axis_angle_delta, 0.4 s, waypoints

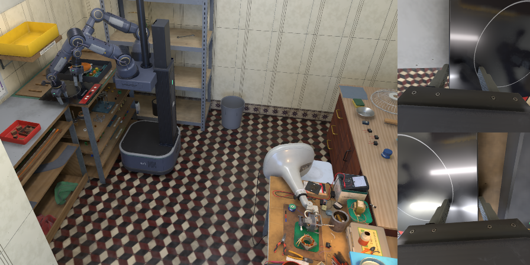R 446 186 46, 0 22 -97, 1 -97 -22, 61. L 443 415 49, 0 -22 -97, 1 -97 22, 62. Base. Camera -831 2178 1316, 14 -77 -62, -98 -19 1

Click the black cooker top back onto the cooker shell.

right position: 0.7 -2.4 5.4; rotation: 0.98 -0.20 0.03 1.2; gripper: 6.0
left position: 0.9 -4.0 5.2; rotation: -0.97 -0.04 -0.22 1.2; gripper: 6.0
base: 0.0 0.0 0.0
